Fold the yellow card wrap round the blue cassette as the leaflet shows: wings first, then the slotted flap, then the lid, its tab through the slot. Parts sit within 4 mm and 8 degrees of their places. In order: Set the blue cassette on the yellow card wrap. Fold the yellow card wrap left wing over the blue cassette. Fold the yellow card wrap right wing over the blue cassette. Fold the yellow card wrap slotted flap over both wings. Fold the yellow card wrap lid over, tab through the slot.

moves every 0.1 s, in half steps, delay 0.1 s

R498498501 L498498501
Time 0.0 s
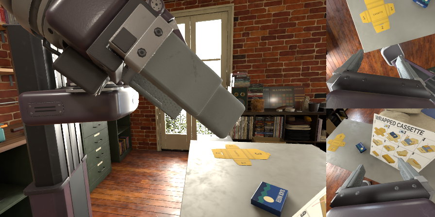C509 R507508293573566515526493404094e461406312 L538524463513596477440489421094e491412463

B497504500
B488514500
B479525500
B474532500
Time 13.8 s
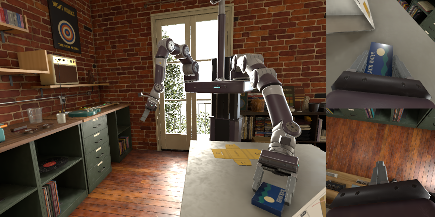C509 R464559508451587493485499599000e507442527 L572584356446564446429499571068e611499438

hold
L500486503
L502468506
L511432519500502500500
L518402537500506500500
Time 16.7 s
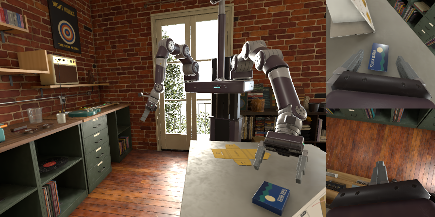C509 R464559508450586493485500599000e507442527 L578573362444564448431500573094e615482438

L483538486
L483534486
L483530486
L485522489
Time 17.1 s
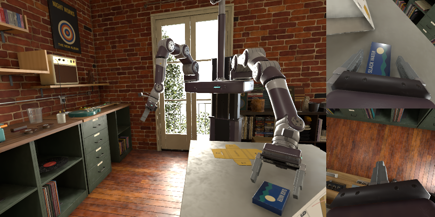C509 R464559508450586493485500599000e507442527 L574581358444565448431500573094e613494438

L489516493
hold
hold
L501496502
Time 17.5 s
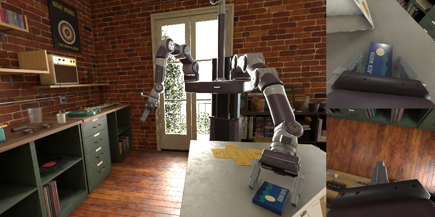C509 R464559508450586493485500599000e507442527 L573583357444564447431500573094e612499438

L501498502500498500465
hold
hold
hold
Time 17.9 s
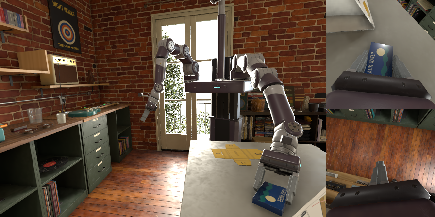C509 R464559508450586493485500599000e507442527 L573584357445564447431500572068e612499438

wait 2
L500484503
L501466507498502501500
L508426525500506500500
L513392549500510500500
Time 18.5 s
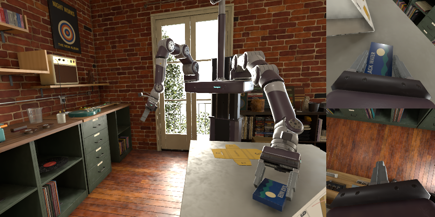C509 R464559508450586493485500599000e507442527 L574576358444564447432500573068e613489437

L495398588500514500500
L470426617502520499500
L453450631503524500500
L447468633503524500500
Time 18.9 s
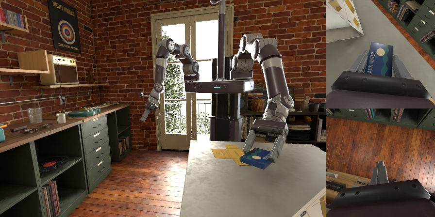C509 R464559509450586493486500599000e507443527 L569559380439564454441501581068e611463444

Re501502502 L443484637501522502500e468448530
L444496638501522502500
L445506637501522502500
L447516636501522502500
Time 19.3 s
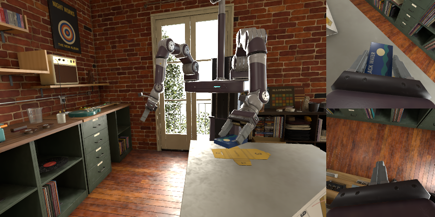C509 R464559508450586493486500599000e507443527 L557558409432564464454501589068e604455452

L449522629500522500500
L456524615500520500500
L466520591501516502500
L477514566501512502500
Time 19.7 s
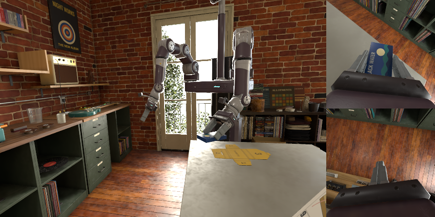C509 R464559508450586493485500599000e507443527 L548562433428564474466501594068e596457459

L488506536
hold
hold
hold
hold
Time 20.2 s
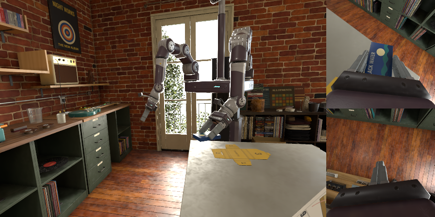C509 R464559508450586493485500599000e507443527 L546563437427564476469500595068e594458460

hold
L501500502
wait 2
L501498502
hold
B500500501
B501500506
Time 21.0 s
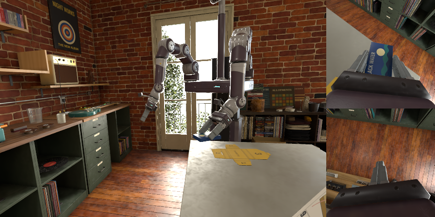C509 R464559508450586493485500599000e507443527 L546564437427564476469500595068e594458460

B502501517
B504501530
B506501542
B508502552
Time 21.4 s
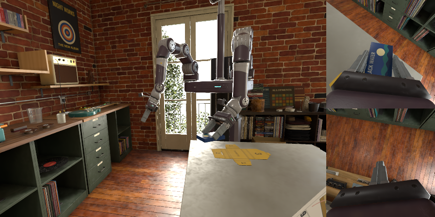C509 R466559499451586489479500598000e509443518 L553564433429564471463500593068e601458459

B509503560
B509503567
B510503572
B511503575
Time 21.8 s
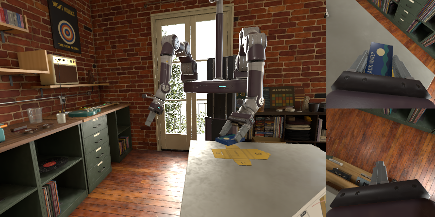C509 R478559471454587481461500592000e517443497 L576564422436564458446500584068e619458457

B511503576
B510503575
B510503572
B509503565
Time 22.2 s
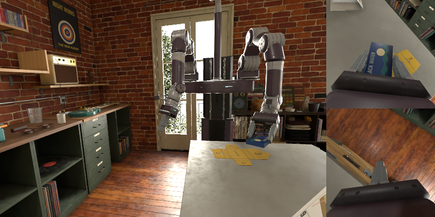C509 R498559441459587471441500581000e530443476 L605564416447564445428500569068e638458460

B508503558
B507502550
B506501539
B504501527
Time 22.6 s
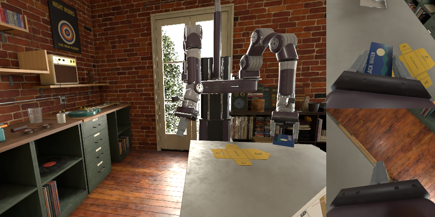C509 R518559423465586464428500570000e542443463 L627564416457564437417500557068e651458464

B502501514
hold
hold
hold
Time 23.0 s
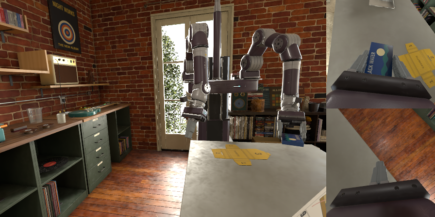C509 R522559419466586463426500567000e544443462 L631564416459564435415500553068e653458465

hold
hold
hold
hold
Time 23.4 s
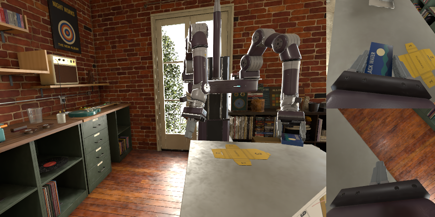C509 R522559419466586463426500567000e544443462 L631564416459564435415500553068e653458465

L490498506500520500500
L478498511500542500500
L469498519500566500500
L464498525502584499500
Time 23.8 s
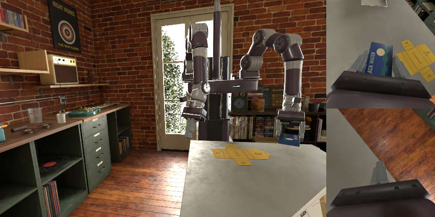C509 R522559419466586463426500567000e544443462 L628564417447564445429500570068e657459462

L466502531509592482500
L472506532513592466500
L476506531507592455500
L479504528500592453500
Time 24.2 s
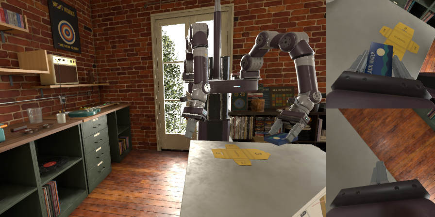C509 R522559419466586463426500567000e544443462 L621565423436576492488501599068e652456455

L481502524493592454500
L484502518487592459500
L483502514479592463500
L483502511473592468500
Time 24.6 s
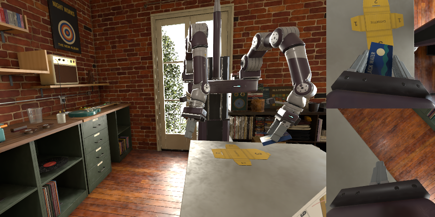C509 R522559419466586463426500567000e544443462 L617566427469593519555501584068e636452453

L479500510476594478500
L476498509481594487500
L475498508484592493500
L475498508486590496500
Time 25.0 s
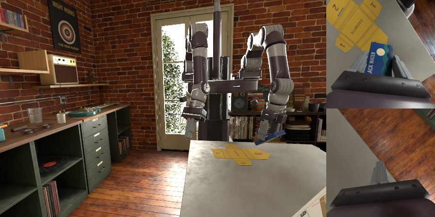C509 R522559419466586463426500567000e544443462 L612566429495599515596500528068e623449456

L475500511489592499500
L474500509491590502500
L474498509500590500500
L475500513508590494500
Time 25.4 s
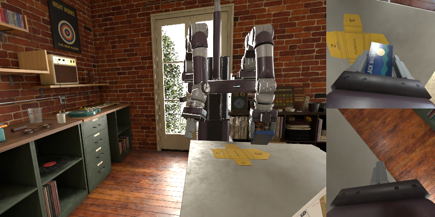C509 R522559419466586463426500567000e544443462 L606567430504600508591500459068e616449459

L476502512509590492500
L478502511509590489500
L478502511507590484500
L478502508505590478500
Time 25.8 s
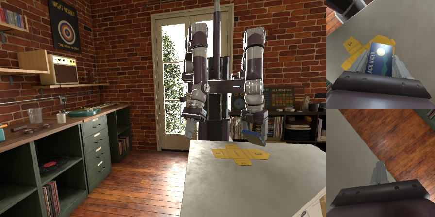C509 R522559419466586463426500567000e544443462 L601567432517598508544500410068e607452461

L480502507504590471500
L483502504499590462500
L482502500491590461500
L478504495483590462500
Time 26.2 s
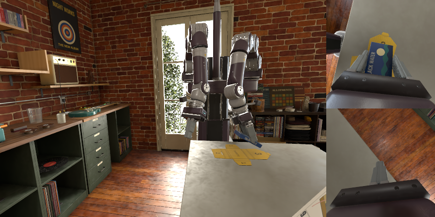C509 R522559419466586463426500567000e544443462 L597568433540591490476500403068e595457469

L476506494475590461500
L474506493468592465500
L469508494465592474500
L466510497470590483500
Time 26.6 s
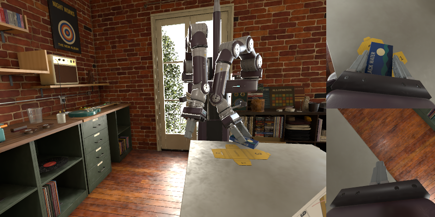C509 R522559419466587463426500567000e544443462 L591570431541572445420500441068e587464481

L464512501482586494500
L465512505493578501500
L475512508500562503500
L485508507501542502500
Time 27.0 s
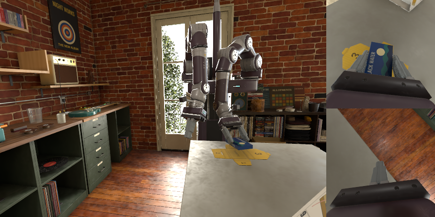C509 R522559419466587463426500567000e544443462 L583573431502564423400501498068e592468484

L495504507501522502500
hold
hold
hold
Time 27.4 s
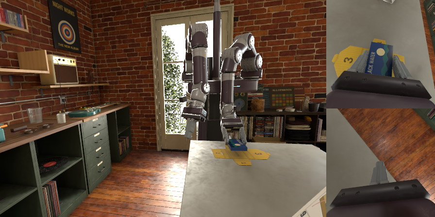C509 R522559419466587463426500567000e544443462 L581574432490564424401500513068e594468483

L503498500500500500500
L503500500
Re499500498 L507512502e510514502
Re497500497 L513524503e514528504
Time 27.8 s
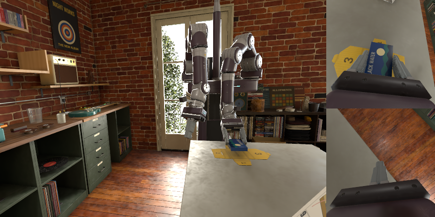C509 R522559419466586463426500567000e544443462 L582575432491564424401500513068e595469483

Re499500496 L511530501e511532501
Re499500496 L508532501e508534501
Re499500496 L504524502e508526504
L501514504500500500515e505516503
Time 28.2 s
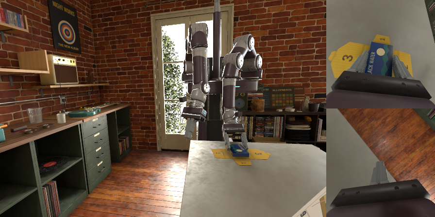C509 R522559419466587463426500567000e544442461 L583582432491564424401500512068e597476484

Re499502498 Le503508503
L503500503
hold
hold
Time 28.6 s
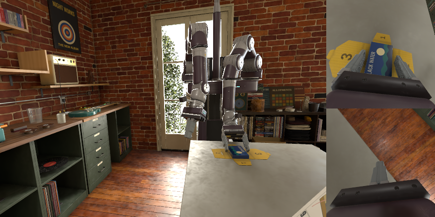C509 R522559419466586463426500567000e544442461 L583583432491564424401500512083e597477484

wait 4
L504498502
hold
hold
hold
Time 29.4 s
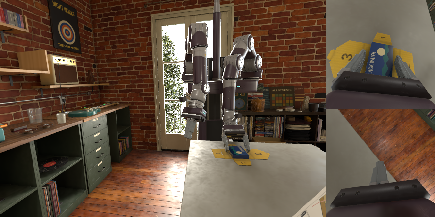C509 R522559419466586463426500567000e544442461 L584583432491564424401500512083e597477484

L502480506
L502460512
L502448512
L505450509501494502500
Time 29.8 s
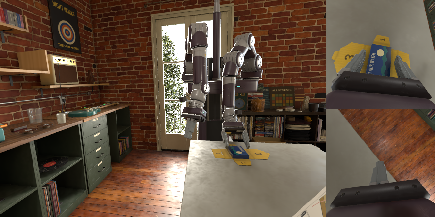C509 R522559419466587463426500567000e544442461 L584576433491564424401500513083e598470486

L511466509508466501500
L517484517516434500490
L517492527520420502500
L516494531522418505487
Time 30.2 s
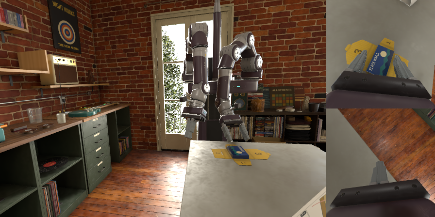C509 R522559419466586463426500567000e544442461 L586571436519571432404499473073e591463487

L514494535525418511500
L512494537525418518490
L510496536526418525500
L505498537526418531490
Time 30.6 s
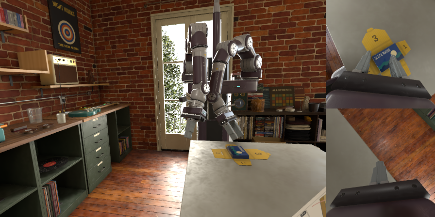C509 R522559419466586463426500567000e544442461 L588570444541585466437499422053e588458482

L501500536522418536500
L497502534518420540490
L496502529508420538500
L498502528503418531490
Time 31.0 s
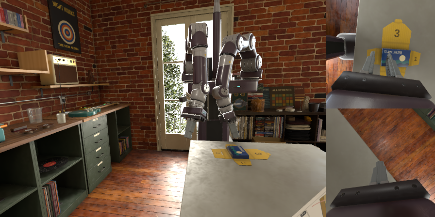C509 R522559419466587463426500567000e544442461 L588570450526596497492499400033e594452475

L499506527501416526500
R505500503502502499500 L499508524498416520490
R530506508514506488500 L500508521496420514500
R558512514525512477500 L500510521495422512493
